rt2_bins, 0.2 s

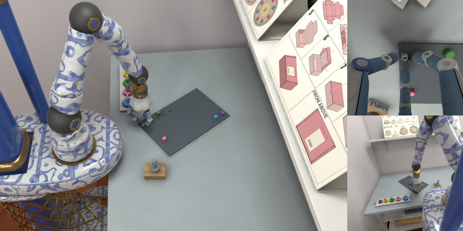R 313 177 46, 0 -1 -100, 100 7 0, 29, tips 0 -22 146, 20 11 146, -20 11 146. Base. Camera 337 -819 1220, 7 65 -76, 99 -10 0

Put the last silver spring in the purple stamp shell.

0 128 128 120 128 128 128 216 128 131 128 125 126 128 131 126 128 128 128 128
